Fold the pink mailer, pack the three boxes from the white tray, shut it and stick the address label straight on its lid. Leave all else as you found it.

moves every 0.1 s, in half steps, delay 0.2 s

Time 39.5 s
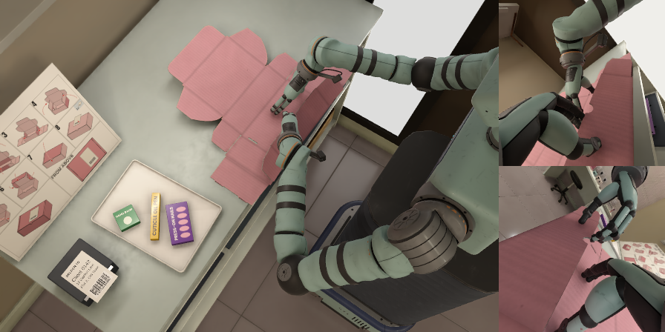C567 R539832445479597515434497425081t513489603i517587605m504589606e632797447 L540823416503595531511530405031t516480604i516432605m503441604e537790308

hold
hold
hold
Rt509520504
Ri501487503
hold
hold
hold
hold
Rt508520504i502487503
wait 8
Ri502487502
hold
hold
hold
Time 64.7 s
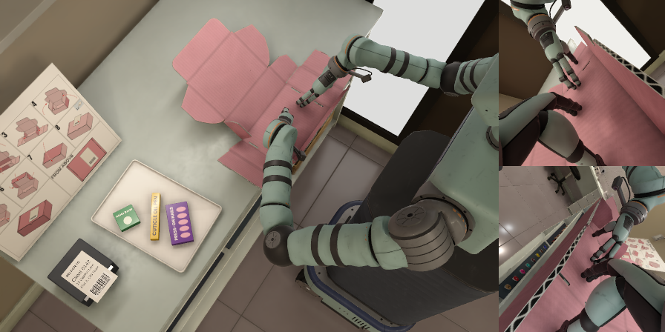C567 R559832450475595521428496431081t511490603i518586605m504589605e654803446 L534833420481598511465504406081t511513602i518411604m503411605e530780322

L494516499
Lt504496502
Lt505495502
Lt505494502m501500501
Lt506494502
Lt506493503m501500501
Lt506493503
hold
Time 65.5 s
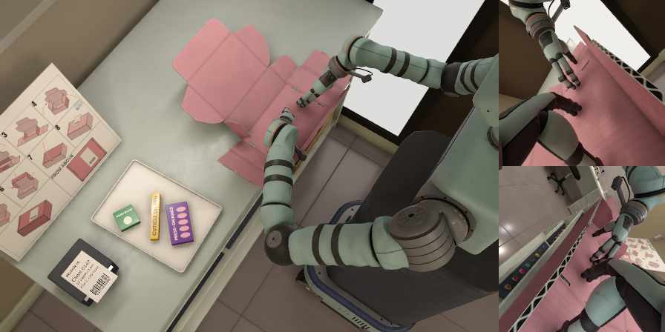C567 R559832450475595521428496431081t511490603i518586605m504589605e654803446 L534833420481598511465503406081t511513602i518411604m503410605e530781322

Lt507492502
Li501501500
L497518500499500498500t507492503
hold
Lt507493503
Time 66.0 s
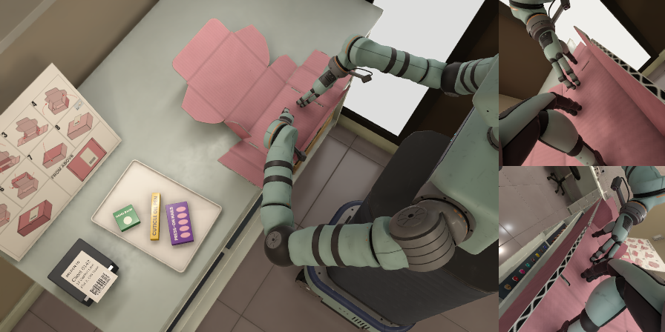C567 R559832450475595521428496431081t511490603i518586605m504589605e654803446 L534833419481598511464504407081t512511602i518410604m503410605e530781322

Lt508492503
Rt506508502
hold
Lt508491503
Li500502501
Lt509490503m501501501
hold
Li500502500
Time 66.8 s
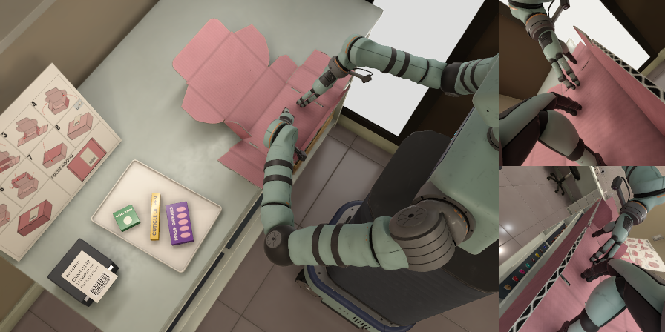C567 R559832450475595520428496431081t511490603i518585605m504589605e654803446 L534832419481598511464503407081t512512603i518411604m503410605e529780322

Li500503500m501502500
Rt506508501
Lt509489503i500505502
L497518500i500506502
Rt506507501 Lt509488503i500508502
Rt506506501 Li500509502
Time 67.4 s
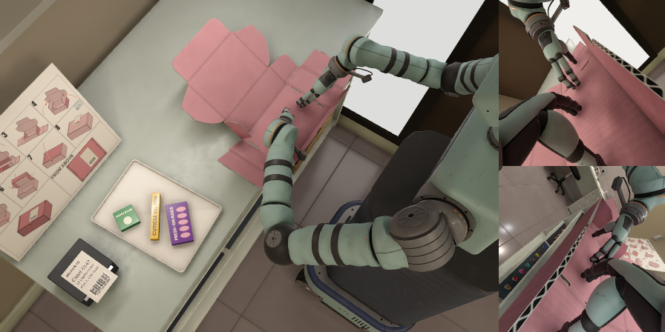C567 R559832450475595521428497431081t511490603i518586605m504589605e654803446 L534832420481598510464503407081t512512603i518411604m504410605e529780323

Li500510502
Rt506505501 Lt509487503i500512503
R500516503t506505500 Li500513504
R500496503t506504500 L497522500t510486504i500514504
R501476504t503510503i501489502m500496500 Lt510485504i500513503m500501501
R500466507496502498500t499506502i499497500m500495500e494494509 L498524497t509484504
R503466510491510494500i498504498m500495500 Li499511502
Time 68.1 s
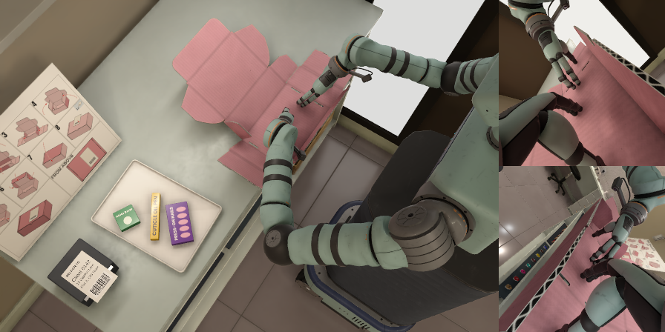C567 R559831450476595520428497430078t515493603i520578607m504589605e654802448 L534832420481598511464504407081t513513602i518414605m504412605e529780323

R507472524481524487500m500495500 Lt509483504i499510501
R513476540469536478500t499507501i499500500m500498500 L498524497m499499500
R518480553459548470500t499499500i500502500m500498500 Lt509483504i500510502
R518484560451558466500t500498500i500501500m500498500 Lt509482505i500512503
R514486564448562465500
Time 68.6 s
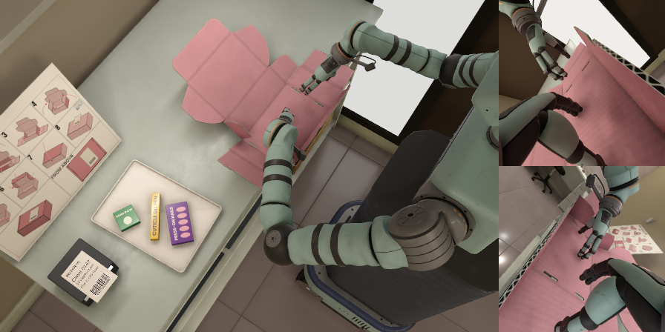C567 R562823456491599506415495448067t513501605i518579606m504582605e652798454 L534832420481598511464504407081t513513602i517414605m504411606e529780322

R508490560450560467500
R499496550455554471500 Lt509481504
R488500543455550475500e476482515
R479502539456552482500e475490506 Lm500499499
R471504538453556489500e478494501 Lt509480504
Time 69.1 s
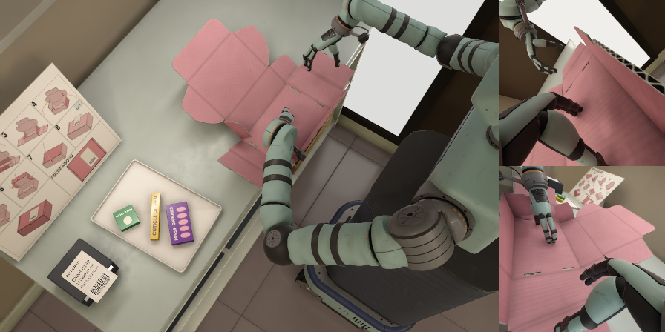C567 R565820470511590459401512499070t513498605i518580606m504581605e648791463 L534832420481598511464504407081t513512603i517414605m503411606e529780322

R466508539448562495500e482500496
R464510535444566498500e486508488
R465510530448564500500 Lt508479504
R465512523455558502500
R465512513465546503500
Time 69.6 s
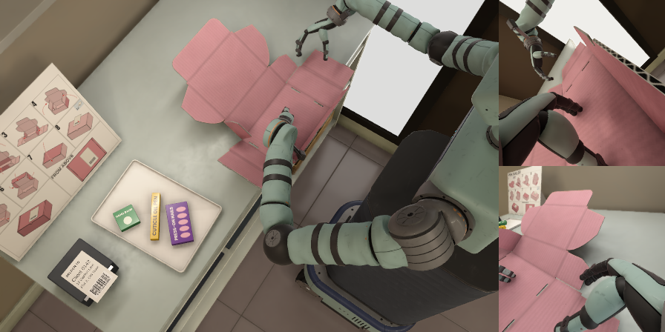C567 R556821479482558421415531542070t513498605i518580606m504581605e643791461 L534832420481598511464503407081t513512603i517414605m503410605e529780322

R467512499477534502500 Lt508478504
R467516477488518501500
R469518460
R486514456 Lt508478505
R506506457 Lt508477504i501512502
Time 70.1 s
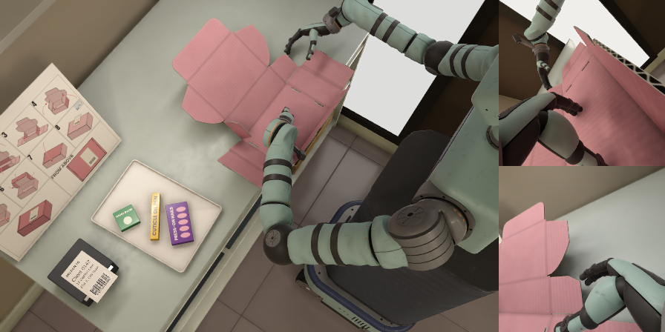C567 R546824478455538419430542558070t513498605i518581605m504581605e640795455 L534832420481598511464503407081t513512603i517413605m503410605e529780322

R520490456i500491502 Lt508477505
R527472461i499488502
R524462458i497486503
R516456457i498489502 Lt507477504
R499460454i499493501e514508488
